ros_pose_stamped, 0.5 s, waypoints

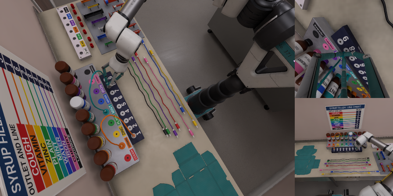R 636 -333 78, 49 0 -87, -39 90 -22, 8, tips 0 -11 198, 6 2 198, -12 7 199. Base. Camera 624 -16 784, -18 -20 -96, -88 48 7
pose: {position: {x: 0.6359, y: -0.3326, z: 0.0783}, orientation: {x: -0.219, y: 0.943, z: -0.058, w: 0.245}}
gripper: {position: 0.0085}
thumb: {thumb_x: 0.0000, thumb_y: -0.0114, thumb_z: 0.1980}
index: {index_x: 0.0059, index_y: 0.0025, index_z: 0.1977}
middle: {middle_x: -0.0119, middle_y: 0.0074, middle_z: 0.1991}
base: {forward: 0.0000, left: 0.0000, turn_left: 0.000}

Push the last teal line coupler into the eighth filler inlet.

pose: {position: {x: 0.6350, y: -0.3327, z: 0.0708}, orientation: {x: -0.220, y: 0.943, z: -0.059, w: 0.244}}
gripper: {position: 0.0000}
thumb: {thumb_x: -0.0010, thumb_y: -0.0008, thumb_z: 0.1942}
index: {index_x: 0.0044, index_y: 0.0017, index_z: 0.1978}
middle: {middle_x: 0.0000, middle_y: -0.0056, middle_z: 0.1931}
